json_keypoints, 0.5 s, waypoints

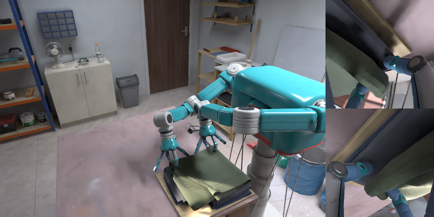R 561 -7 943, -3 44 -90, -7 89 44, 28, tips 0 -21 122, 88 0 115, 0 20 121, -90 0 114. L 342 -34 938, -3 43 -90, 7 -90 -43, 30, tips 0 16 123, 89 0 114, 0 -27 122, -89 0 115. Base. Camera 868 688 1659, -31 -82 -48, -93 37 -4
{"right": {"points": [564.4, -60.2, 1051.0, 563.1, -28.9, 932.7, 559.5, 14.2, 953.9], "thumb": [0.0, -21.2, 122.3], "index": [88.0, 0.0, 115.0], "middle": [0.0, 20.3, 120.8], "ring": [-90.4, 0.0, 113.6]}, "left": {"points": [345.6, -85.3, 1046.8, 343.7, -56.2, 927.8, 340.1, -11.7, 949.1], "thumb": [0.0, 16.1, 122.8], "index": [89.2, 0.0, 114.4], "middle": [0.0, -26.8, 121.7], "ring": [-88.9, 0.0, 114.7]}, "base": [0.0, 0.0, 0.000]}

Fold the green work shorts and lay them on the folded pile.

{"right": {"points": [564.5, -64.1, 1056.5, 564.2, -53.0, 930.4, 558.9, 20.3, 962.4], "thumb": [0.0, -37.1, 123.0], "index": [96.5, 0.0, 108.6], "middle": [0.0, 37.0, 122.9], "ring": [-95.9, 0.0, 108.7]}, "left": {"points": [346.3, -85.2, 1054.2, 344.9, -76.3, 927.9, 339.2, -1.8, 959.2], "thumb": [0.0, 37.3, 123.1], "index": [94.7, 0.0, 109.6], "middle": [0.0, -37.3, 123.2], "ring": [-95.3, 0.0, 108.8]}, "base": [-0.1, 0.0, 0.000]}
